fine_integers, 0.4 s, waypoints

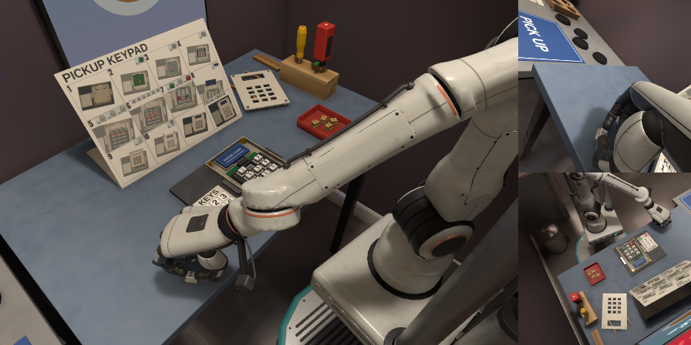R 301 425 872, 6 6 -100, 74 67 8, 3, tips 24 48 154, 25 83 156, 9 62 104, -14 57 92, -30 56 83. Base. Camera -52 531 1542, 54 -43 -73, -61 -79 1
30134,42504,87188,12538,28457,1205,299,2449,4812,15371,2547,8313,15627,883,6167,10375,-1389,5726,9249,-3034,5567,8334,0,0,0

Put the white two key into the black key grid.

30126,42441,89119,12545,28462,1200,0,2497,5404,15203,2651,7790,15435,887,6188,9680,-1380,5712,8577,-2983,5692,7762,10,-9,-1
